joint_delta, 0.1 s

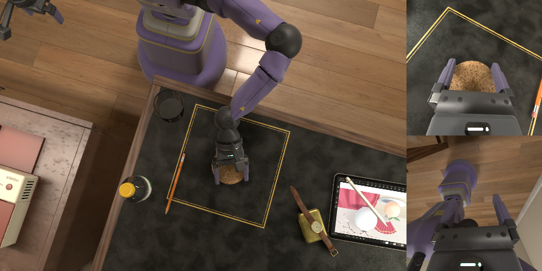R joints 16 128 35 114 -41 99 -139, 290 -213 171, 0 0 -100, 0 -100 0, 68. L joints -31 122 28 102 41 -44 -85, 533 345 18, 75 33 -57, 40 -92 0, 68. Torso joints 101. Camera 559 273 961, -12 -4 -99, -29 96 0

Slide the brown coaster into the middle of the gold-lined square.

L507494495509501496496500
